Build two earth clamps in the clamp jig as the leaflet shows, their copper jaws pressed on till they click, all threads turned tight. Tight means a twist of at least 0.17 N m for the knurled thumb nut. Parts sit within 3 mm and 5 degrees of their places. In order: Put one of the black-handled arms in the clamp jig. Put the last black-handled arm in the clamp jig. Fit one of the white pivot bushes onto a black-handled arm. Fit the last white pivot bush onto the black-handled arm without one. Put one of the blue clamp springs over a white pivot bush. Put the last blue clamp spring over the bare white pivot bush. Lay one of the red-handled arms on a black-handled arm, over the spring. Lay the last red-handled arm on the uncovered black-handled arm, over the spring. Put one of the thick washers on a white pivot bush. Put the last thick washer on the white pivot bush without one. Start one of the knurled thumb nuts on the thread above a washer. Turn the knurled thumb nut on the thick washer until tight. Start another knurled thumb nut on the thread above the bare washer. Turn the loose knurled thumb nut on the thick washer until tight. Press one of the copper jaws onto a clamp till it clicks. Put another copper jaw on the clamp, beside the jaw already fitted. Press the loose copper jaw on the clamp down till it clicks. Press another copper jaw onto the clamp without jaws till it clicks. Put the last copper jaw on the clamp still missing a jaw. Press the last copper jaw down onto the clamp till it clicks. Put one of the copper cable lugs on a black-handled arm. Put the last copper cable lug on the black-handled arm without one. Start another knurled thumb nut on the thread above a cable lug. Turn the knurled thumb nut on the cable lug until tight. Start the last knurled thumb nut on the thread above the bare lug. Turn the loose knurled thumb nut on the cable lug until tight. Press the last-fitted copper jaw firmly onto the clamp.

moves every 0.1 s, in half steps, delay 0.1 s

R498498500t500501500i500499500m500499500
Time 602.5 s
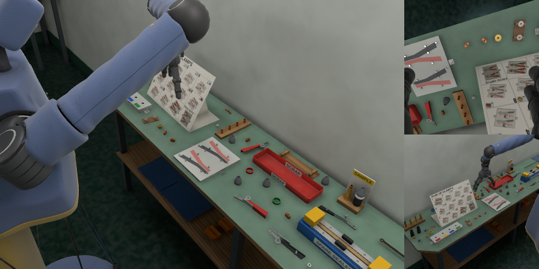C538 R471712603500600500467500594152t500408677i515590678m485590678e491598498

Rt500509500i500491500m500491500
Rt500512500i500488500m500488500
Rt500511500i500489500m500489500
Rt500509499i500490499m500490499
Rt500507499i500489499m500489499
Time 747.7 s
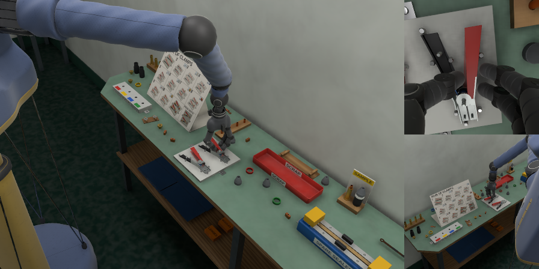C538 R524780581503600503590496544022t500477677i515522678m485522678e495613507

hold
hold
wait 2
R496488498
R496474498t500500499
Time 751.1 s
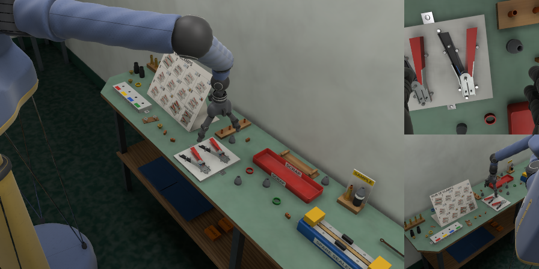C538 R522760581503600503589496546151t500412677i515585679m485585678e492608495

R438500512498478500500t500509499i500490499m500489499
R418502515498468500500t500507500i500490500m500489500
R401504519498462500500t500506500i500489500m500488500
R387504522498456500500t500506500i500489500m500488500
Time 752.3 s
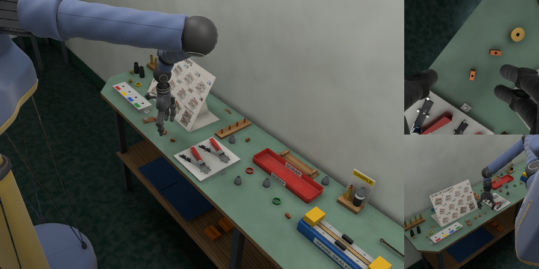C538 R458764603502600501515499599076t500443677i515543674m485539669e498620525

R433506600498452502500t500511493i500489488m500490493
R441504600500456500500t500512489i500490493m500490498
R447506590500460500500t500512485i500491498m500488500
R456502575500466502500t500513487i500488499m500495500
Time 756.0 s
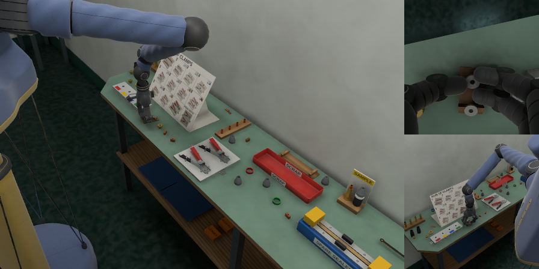C538 R433785636500600500461500592006t500482660i515511661m485511661e492638568

Rt500506497i500499498m500498498
hold
hold
R498488498
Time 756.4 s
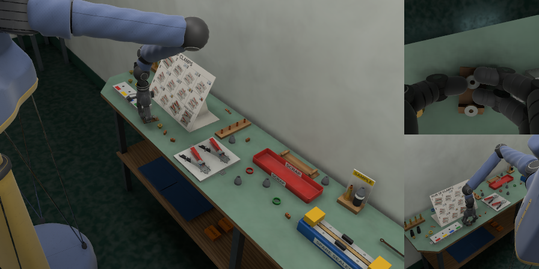C538 R433785636500600500461500592006t500484659i515512660m485512661e492638568

R498476498
R502456494500502500500
R508444486500504500500
R523452469500510500500
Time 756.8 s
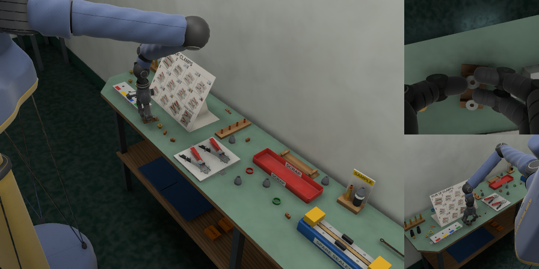C538 R434780636500600500461500592006t500484659i515512660m485512661e493636565

R540468449500518500500
R558482428500524500500e517466411
R569488416500528500500e515460401
R577488407500530500500e510462388
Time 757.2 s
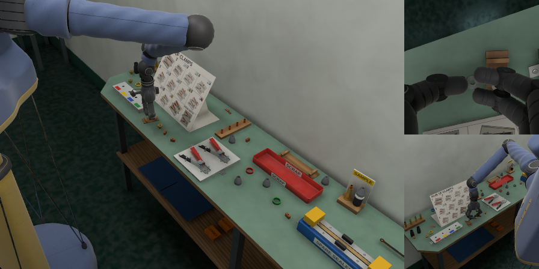C538 R443773625500600500473500596006t500484659i515512660m485512661e496629550

R579490403500530500500
R581490401500532500500
R581488403500532500500
R581488403500532500500
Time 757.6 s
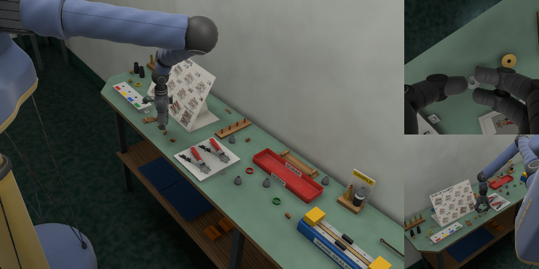C538 R463771602500600500500500600006t500484659i515512660m485512661e497618519

R581488399500532500500
R581488401500532500500e483460403
R581488401500532500500e479466409
R579488405500532500500
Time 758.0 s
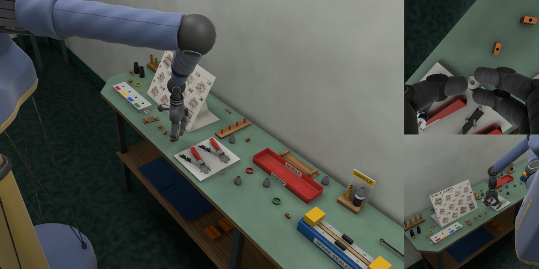C538 R482769580500600500524500597006t500484659i515512660m485512661e493608497

R577488407500532500500
R567492416500528500500
R558498428500522500500
R540518449500516498500
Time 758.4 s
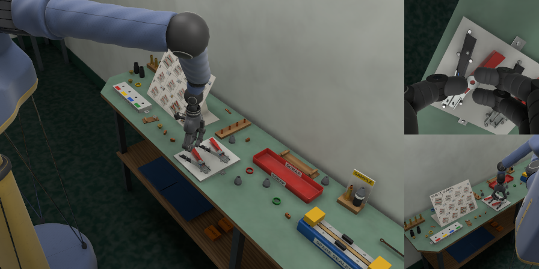C538 R498768561499600501546500589006t500484659i515512660m485512661e489601485

R525534469500510498500e504512510
R512534486e509518520
R502524496500502500500e509514520
hold
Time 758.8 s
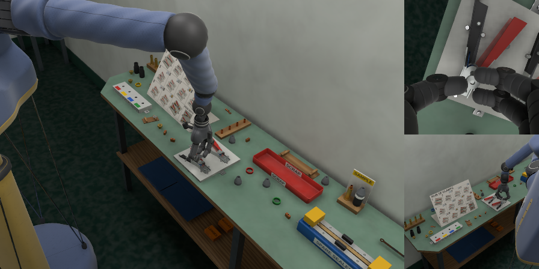C538 R504775555499600501551500586006t500484659i515512660m485512661e489603486

R496500498
hold
hold
R498500498
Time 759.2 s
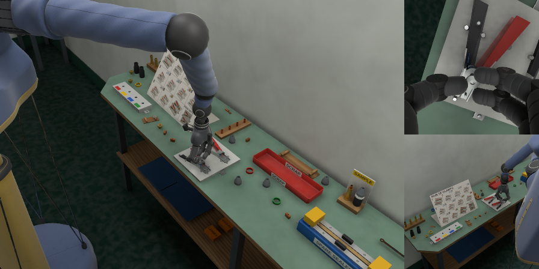C538 R503776555499600501552500586006t500484659i515512660m485512661e489604487

R498504498
R496504498
R496502498
hold
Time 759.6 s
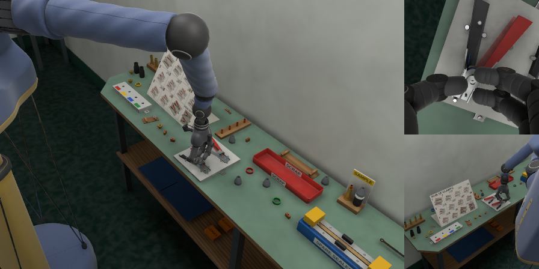C538 R503777554499600501552500586006t500484659i515512660m485512661e490604487

hold
R498496500
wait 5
R496500500
R496504500
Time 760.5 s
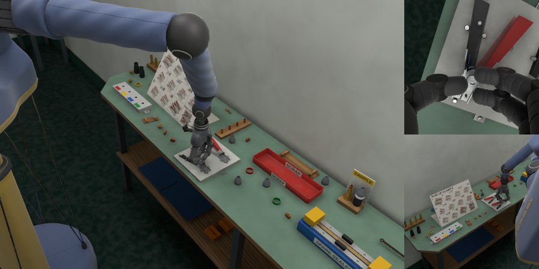C538 R503777555499600501552500586006t500484659i515512660m485512661e490604488

R498506498
R498508498
R498508500
R498506500
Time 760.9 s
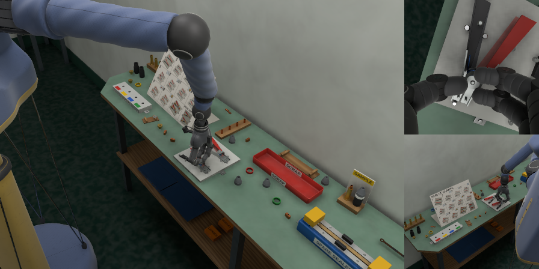C538 R503779555499600500552500586006t500484659i515512660m485512661e491605490

R498504498
hold
hold
hold
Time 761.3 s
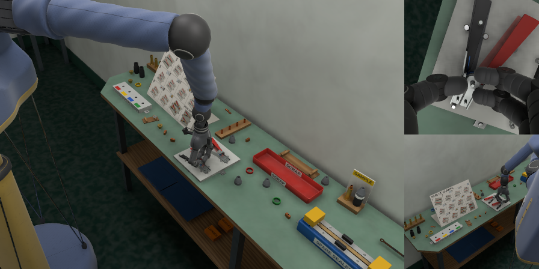C538 R503781555499600501552500586006t500484659i515512660m485512661e491605490

Rt500504498m500498498
R498498500t500501499i500501500m500501499
Rt500498499i500504500m500504499
Ri500505500m500505500
Rt500497500i500505500m500505500
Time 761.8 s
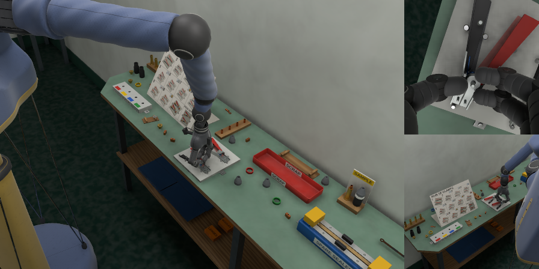C538 R503781555499600501552500586008t500483658i515514660m485514660e491605490

hold
Rm500501500
hold
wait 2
R498486498
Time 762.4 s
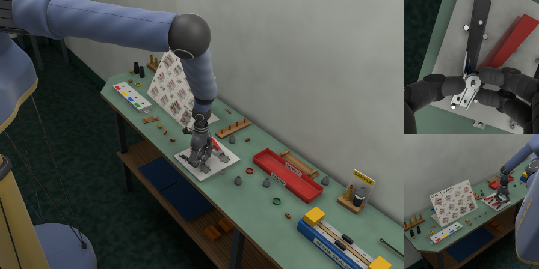C538 R503781555499600501552500586015t500481659i515518660m485518660e491605490

R498474498
R496454500500498500500
R494438504500492500500
R483440519500474500500
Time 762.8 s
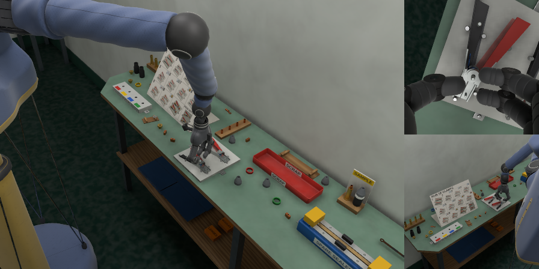C538 R503774555500600501550500586015t500481659i515518660m485518660e489603487

R471454535500452500500t500499500i500501500m500501500e498502496
R464474549500434500500
R458492557500424500500
R454500562500418500500m500501500
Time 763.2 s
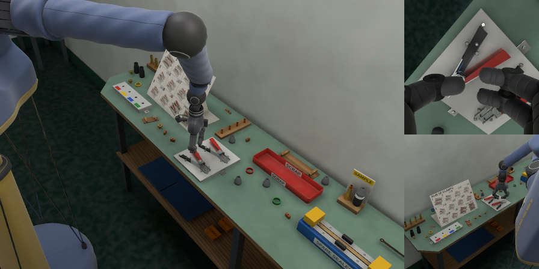C538 R496766565500600501504499600016t500480659i515519660m485518660e489602487

R452500564500414500500
R452498562500414500500
R452498560500414498500
R450498562500414500500
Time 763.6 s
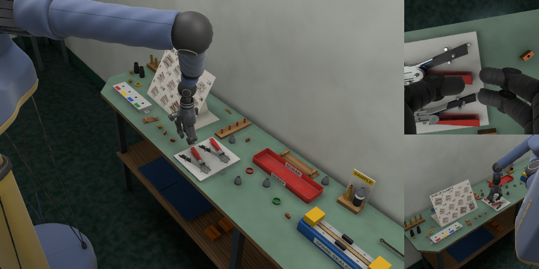C538 R487766577499600501449499586017t500480659i515519660m485519660e492605495

R450500564500414500500
R454500562500414500500
R452498562500414500500
R452498562500414498500
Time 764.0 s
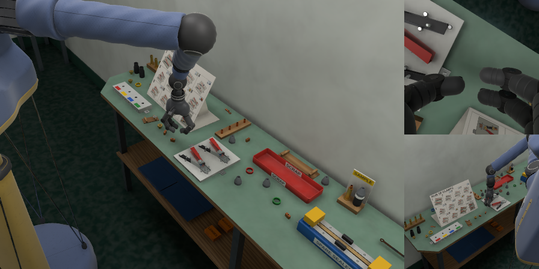C538 R475766593499600500404499528017t500480659i515519660m485519660e496613510

R452498562500414498500
R452498562500416500500
R452498562500414500500e506528564
R452498562500414500500e504522570
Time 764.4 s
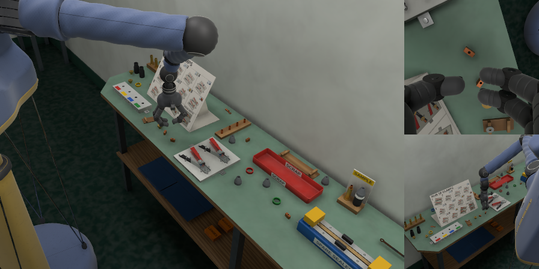C538 R465767607500600500407500462017t500480659i515519660m485519660e497620523

R452498564500414500500
R452498562500414500500
R450498560500414500500
R450498560500414500500
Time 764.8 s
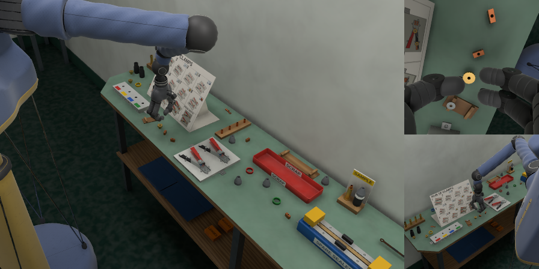C538 R454767621499600500451499413017t500480659i515519660m485519660e497625539

R452498562500414500500
R456498560500418500500
R458498553502426500500e490514562
R463498543502438500500
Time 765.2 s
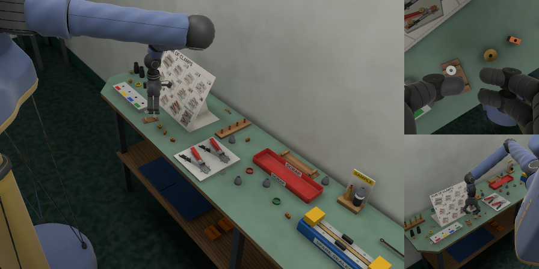C538 R446767633499600499504499400017t500480659i515519660m485519660e496629551

R471496535500452498500
R481498521500468498500
R488498512500480500500
R494496504
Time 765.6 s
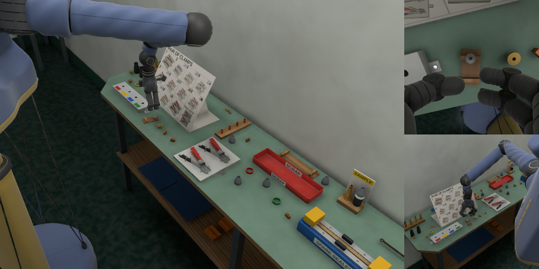C538 R441768640500600499538499408017t500480659i515519660m485519660e494631562

R496496500502498500500
hold
hold
R500504500
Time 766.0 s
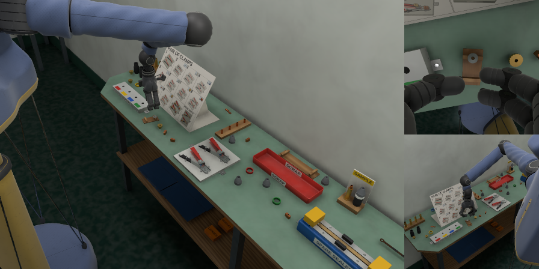C538 R440767641500600500539500408017t500480659i515519660m485519660e494631561

R504514502
R508528504
R510540504
R510548502
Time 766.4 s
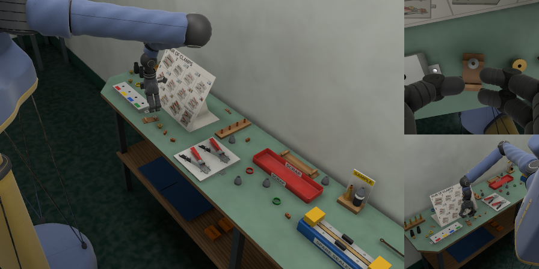C538 R442773642500600500539500408017t500480659i515519660m485519660e494633562

R508546502
R504536500
R500526498e496510508
R498516498e498504506
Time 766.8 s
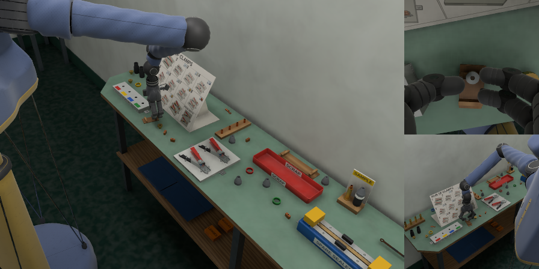C538 R444783642500600500539500408017t500480659i515519660m485519660e493637565

R498508500
R498504498
R498502498
hold
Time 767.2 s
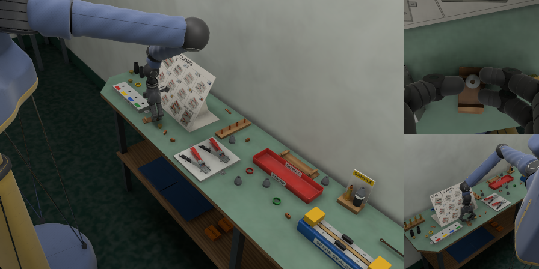C538 R444785642500600500539500408017t500480659i515519660m485519660e492638566

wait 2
Rt500505500i500495500m500495500
hold
Rt500505500i500495500m500495500
Rt500504500i500495500m500495500
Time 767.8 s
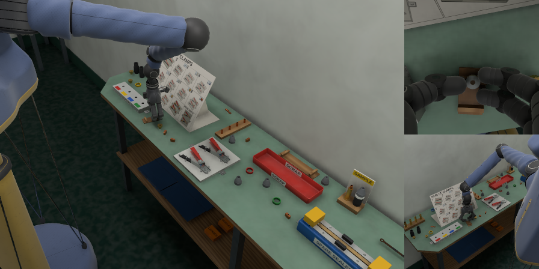C538 R444785642500600500539500408010t500483659i515516660m485516660e492638566

Rt500503500i500495500m500495500
Rt500498500i500494500m500495500
Ri500494499m500494499
Rt500502499i500498499m500498499
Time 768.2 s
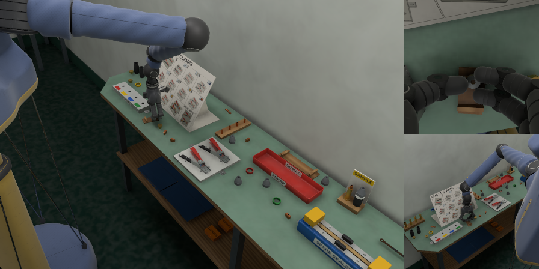C538 R444785642500600500539500408006t500482660i515510661m485511661e492638566

Rt500505498i500498498m500499498
Rt500507497m500498498
hold
R498498498t500505497i500497498
